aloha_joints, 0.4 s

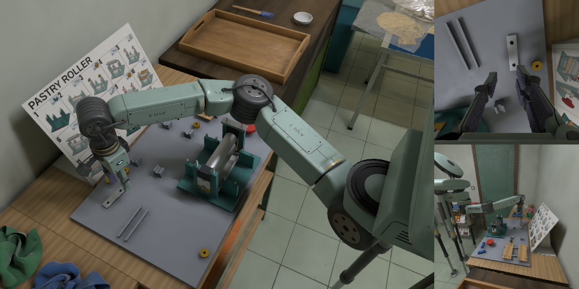R joints 29 100 -86 78 -80 97 -25, 807 111 82, -1 -1 -100, 96 -27 -1, 34. Torso joints 620. Camera 345 428 845, 29 -56 -77, -88 -47 0
[0.500, 1.750, -1.501, 1.357, -1.404, 1.688, -0.429, 0.28, 0.620]

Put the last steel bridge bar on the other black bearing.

[0.416, 1.708, -1.534, 1.266, -1.449, 1.645, -0.573, 0.28, 0.620]
